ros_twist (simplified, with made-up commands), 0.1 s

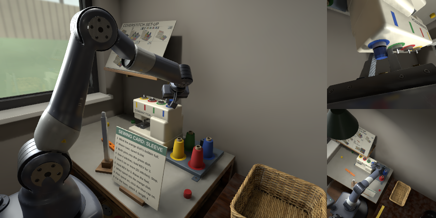R 621 12 265, 49 57 -66, -76 65 -1, 29. Base. Camera -62 -491 520, 73 59 -33, 64 -77 4

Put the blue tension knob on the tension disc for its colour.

twist: {linear: {x: 0.000, y: 0.001, z: 0.000}, angular: {x: 0.00, y: 0.00, z: -0.71}}
gripper: {position: 0.023}
cmd_vel: {linear: {x: 0.000, y: 0.000}, angular: {z: 0.00}}
